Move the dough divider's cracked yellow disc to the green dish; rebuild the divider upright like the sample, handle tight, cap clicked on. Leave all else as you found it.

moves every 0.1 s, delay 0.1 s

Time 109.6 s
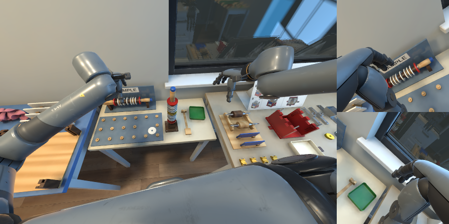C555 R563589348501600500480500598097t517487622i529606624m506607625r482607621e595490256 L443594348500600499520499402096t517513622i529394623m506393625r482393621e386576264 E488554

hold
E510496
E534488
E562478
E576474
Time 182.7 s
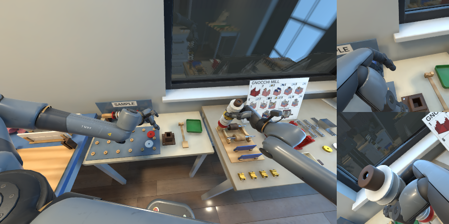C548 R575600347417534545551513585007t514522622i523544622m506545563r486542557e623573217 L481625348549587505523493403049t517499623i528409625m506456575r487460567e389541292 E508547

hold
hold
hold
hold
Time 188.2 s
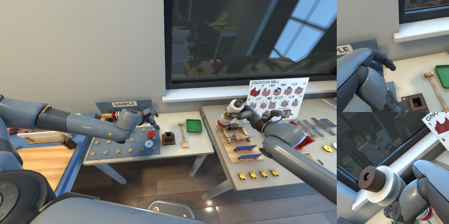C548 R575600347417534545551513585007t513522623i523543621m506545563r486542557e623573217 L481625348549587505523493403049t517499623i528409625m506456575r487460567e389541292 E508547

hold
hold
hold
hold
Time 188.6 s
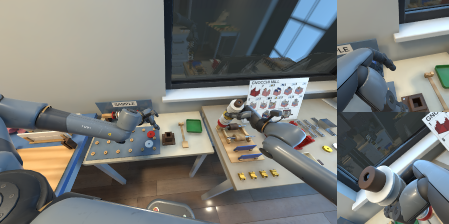C548 R575600347417534545551513585007t513522623i523543621m506545563r486542557e623573217 L481625348549587505523493403049t517499623i528409625m506456575r487460567e389541292 E508547

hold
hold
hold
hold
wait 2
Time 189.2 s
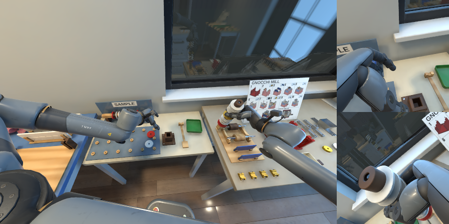C548 R575600347417534545551513585007t513522623i523543621m506545563r486542557e623573217 L481625348549587505523493403049t517499623i528409625m506456575r487460567e389541292 E508547

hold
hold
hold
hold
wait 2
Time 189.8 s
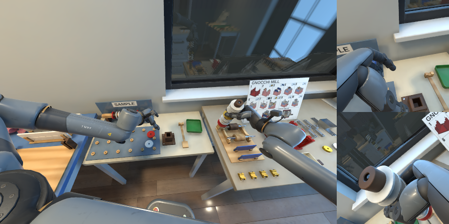C548 R575600347417534545551513585006t513522623i523543621m506545563r486542557e623573217 L481625348549587505523493403049t517499623i528409625m506456575r487460567e389541292 E508547

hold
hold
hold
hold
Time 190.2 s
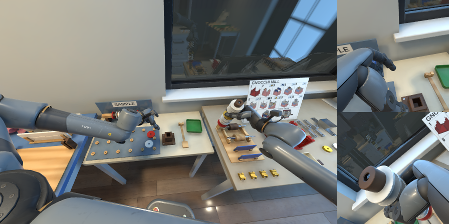C548 R575600347417534545551513585006t513522623i523543621m506545563r486542557e623573217 L481625348549587505523493403049t517499623i528409625m506456575r487460567e389541292 E508547

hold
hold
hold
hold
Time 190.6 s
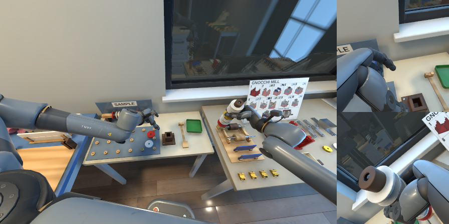C548 R575600347417534545551513585006t513522623i523543621m506545563r486542557e623573217 L481625348549587505523493403049t517499623i528409625m506456575r487460567e389541292 E508547

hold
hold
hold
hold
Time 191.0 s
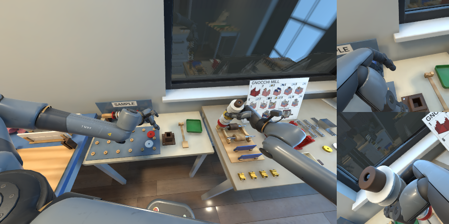C548 R575600347417534545551513585006t513522623i523543621m506545563r486542557e623573217 L481625348549587505523493403049t517499623i528409625m506456575r487460567e389541292 E508547

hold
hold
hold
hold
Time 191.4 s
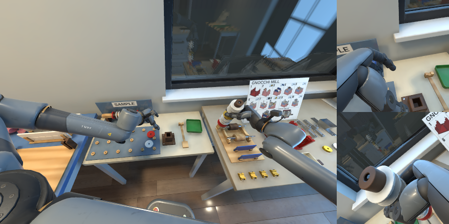C548 R575600347417534545551513585006t513522623i523543621m506545563r486542557e623573217 L481625348549587505523493403049t517499623i528409625m506456575r487460567e389541292 E508547

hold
Rt507523495
hold
hold
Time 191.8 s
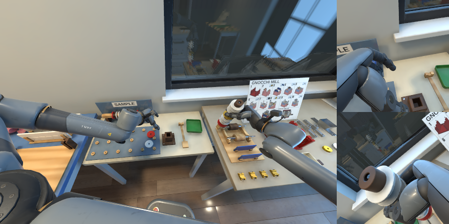C548 R575600347417534544551513585007t514522623i523543621m506545563r486542557e623573217 L481625348549587505523493403049t517499623i528409625m506456575r487460567e389541292 E508547

hold
hold
hold
hold
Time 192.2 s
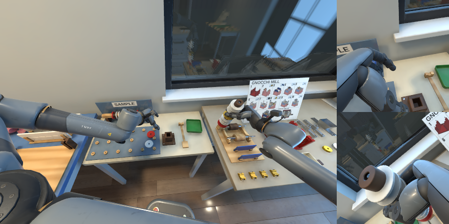C548 R575600347417534545551513585007t514521623i523543621m506545563r486542557e623573217 L481625348549587505523493403049t517499623i528409625m506456575r487460567e389541292 E508547

hold
Rt504523495
hold
hold
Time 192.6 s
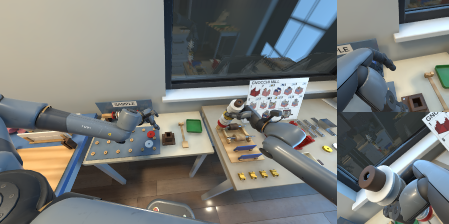C548 R575600347417534545551513585007t514521623i523543621m506545563r486542557e623573217 L481625348549587505523493403049t517499623i528409625m506456575r487460567e389541292 E508547

hold
hold
hold
hold
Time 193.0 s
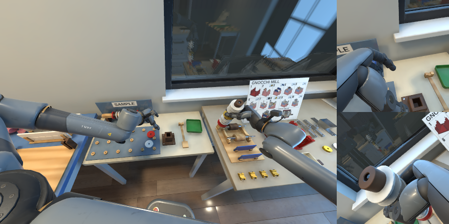C548 R575600347417534545551513585007t514521623i523543621m506545563r486542557e623573217 L481625348549587505523493403049t517499623i528409625m506456575r487460567e389541292 E508547

hold
hold
hold
hold
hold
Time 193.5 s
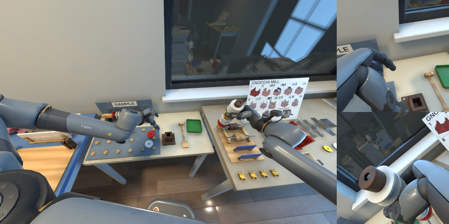C548 R575600347417534545551513585007t514521623i523543621m506545563r486542557e623573217 L481625348549587505523493403049t517499623i528409625m506456575r487460567e389541292 E508547

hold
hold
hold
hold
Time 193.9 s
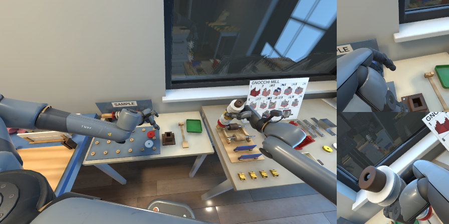C548 R575600347417534545551513585007t514521623i523543621m506545563r486542557e623573217 L481625348549587505523493403049t517499623i528409625m506456575r487460567e389541292 E508547

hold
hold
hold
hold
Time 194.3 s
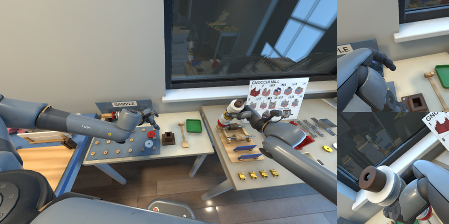C548 R575600347417534545551513585007t514521623i523543621m506545563r486542557e623573217 L481625348549587505523493403049t517499623i528409625m506456575r487460567e389541292 E508547

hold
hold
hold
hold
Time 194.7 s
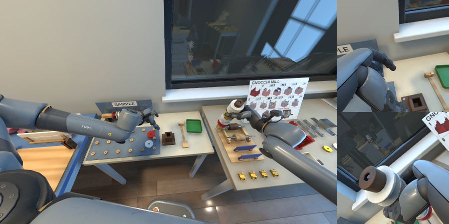C548 R575600347417534545551513585007t514521623i523543621m506545563r486542557e623573217 L481625348549587505523493403049t517499623i528409625m506456575r487460567e389541292 E508547

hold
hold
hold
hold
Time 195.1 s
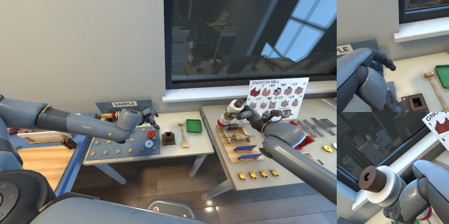C548 R575600347417534545551513585007t514521623i523543621m506545563r486542557e623573217 L481625348549587505523493403049t517499623i528409625m506456575r487460567e389541292 E508547

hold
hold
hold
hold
